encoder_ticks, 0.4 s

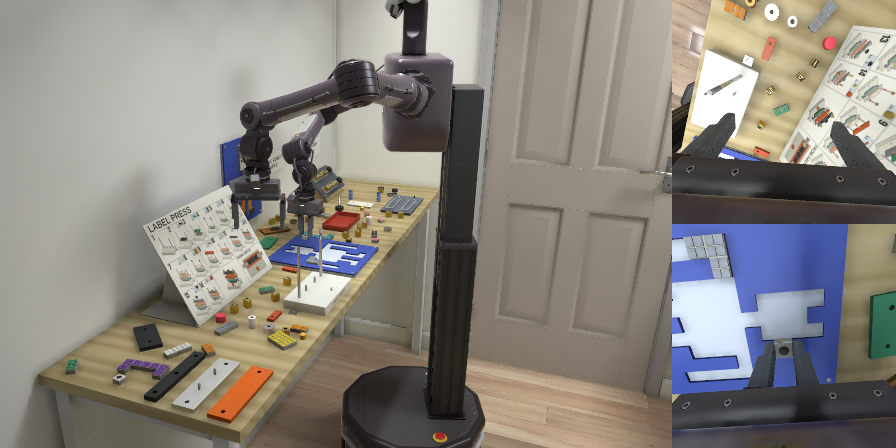R joints 67 15 -101 89 -72 -22 91, 385 -12 61, 0 0 -100, 94 -33 0, 19. L joints 117 61 -133 98 -69 10 34, 474 375 231, 0 0 -100, 100 0 0, 110. Torso joints 899. Base. Camera 224 1854 766, 3 -94 -34, -100 -3 1
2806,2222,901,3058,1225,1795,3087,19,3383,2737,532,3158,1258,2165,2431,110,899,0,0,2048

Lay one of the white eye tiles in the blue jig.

2785,2192,874,2993,1275,1795,3052,11,3382,2737,532,3158,1259,2165,2431,110,900,0,0,2048
